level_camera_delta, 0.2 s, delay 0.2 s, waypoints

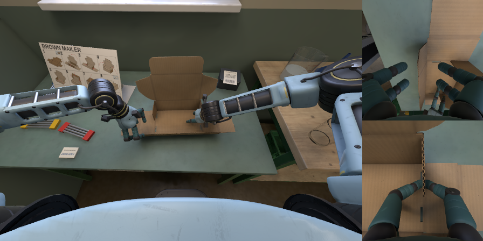R 102 556 376, -3 87 48, 100 1 5, 0, tips 19 -4 130, 19 8 130, -19 69 130, -19 -68 132. L -171 480 264, 21 98 3, -3 -3 100, 52, tips 19 34 117, 19 -34 117, -19 -34 117, -19 34 117. Base. Head 0 57. Camera 579, 0 84 54, 100 0 0

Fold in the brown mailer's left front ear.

R501510501499501499500t499524485i500462469m500499501r500500499 L471524431490501500499t500501501i500500500m500500500r500500500 B500500500 E505500
